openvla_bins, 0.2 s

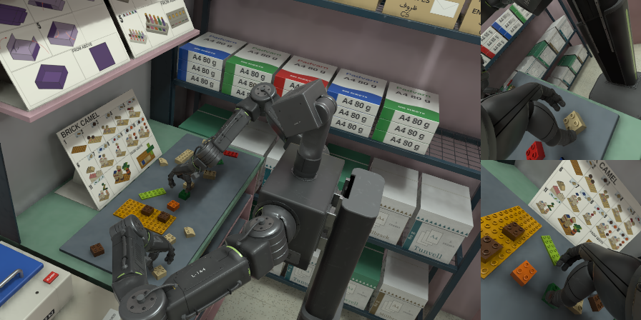R -218 98 1510, -14 82 55, -89 -35 29, 44, tips 12 11 104, 20 67 105, 6 68 105, -8 34 55, -18 33 50. L -235 304 1226, -14 82 56, -72 30 -62, 43, tips 13 -11 104, 20 -67 106, 5 -67 105, -8 -33 55, -18 -33 50. Base. Camera 1024, 14 -82 -56

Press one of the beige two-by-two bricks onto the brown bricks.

138 114 155 127 130 130 140 128 128 128 128 128 128 128 128 128 128 128 128 128 128 128 128 128 128 128 128 128 136 128 128 128 128 128 128 128 128 128 128 128 128 128 128 128 128 128 128
